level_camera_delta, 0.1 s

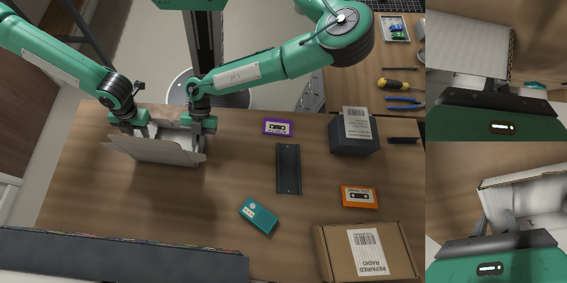R -278 691 320, -2 99 -15, 99 -1 -15, 40. L -86 715 271, -10 73 -68, 99 0 -15, 9. Base. Camera 752, -5 92 39, 100 5 0

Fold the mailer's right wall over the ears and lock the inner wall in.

R497511493481500504495 L501503500501500499492 B500500500
